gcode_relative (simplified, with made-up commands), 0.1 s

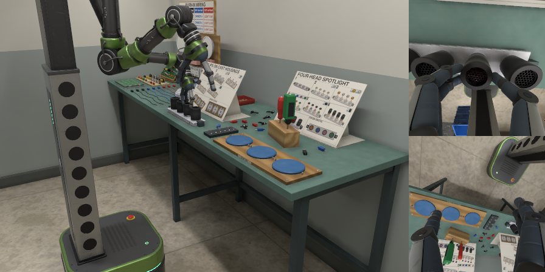R 279 -479 1128, 4 14 -99, -46 88 10, 126, tips 0 -75 146, 12 74 147, -12 74 147. L 517 89 890, 1 3 -100, -2 -100 -3, 47, tips 0 33 145, 12 -32 146, -12 -31 146. Base. Camera -295 -1602 1380, 45 83 -34, 88 -48 -2

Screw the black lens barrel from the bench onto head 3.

T2 G91 G1 X-0.1 Y0.5 Z-0.2 A-0.1 B0.1 C-4.8 S32.4
